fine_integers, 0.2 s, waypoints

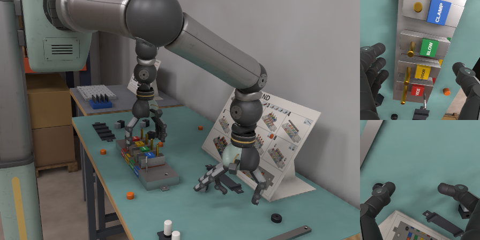R 412 -537 80, 0 1 -100, -72 69 0, 63, tips 0 -48 144, 23 103 129, 0 33 134, -23 102 129. L 303 -131 99, 0 0 -100, -99 -13 0, 103, tips 0 61 145, 23 -58 147, 0 -60 147, -23 -58 147. Base. Camera -54 -1141 534, 41 85 -32, 90 -43 4
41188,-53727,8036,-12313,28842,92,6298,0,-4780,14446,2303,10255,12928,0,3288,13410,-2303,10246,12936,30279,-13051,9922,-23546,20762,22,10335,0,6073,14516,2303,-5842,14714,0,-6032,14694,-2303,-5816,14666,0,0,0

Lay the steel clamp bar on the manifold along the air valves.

38778,-58908,6507,-7251,30508,94,4676,0,-3880,13546,2303,10218,12866,0,2388,13010,-2303,10169,12938,30910,-8006,11055,-25823,17850,47,10353,0,6127,14507,2303,-5891,14706,0,-5871,14696,-2303,-5868,14657,-19,11,0
